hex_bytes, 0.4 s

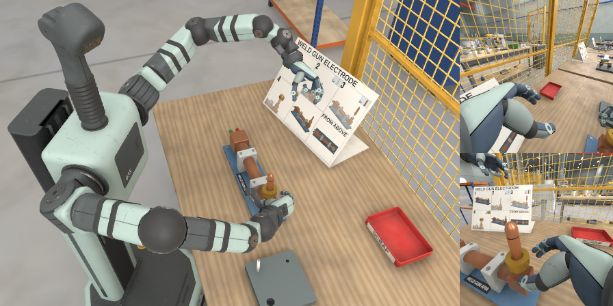R 112 931 689, -24 64 73, 95 1 30, 48, tips 13 9 105, 20 70 105, 5 70 105, -9 34 56. L 215 762 935, -15 68 -72, -98 -1 20, 49, tips 13 -8 104, 20 -70 106, 5 -71 105, -9 -34 56. Base. Camera 1909, -1 73 68, 100 2 0

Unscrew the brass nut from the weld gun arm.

93577196E8008008006318037D68048008008008008008008008008008028047FE8008008006188008008008008008008008008008008008008098007FE
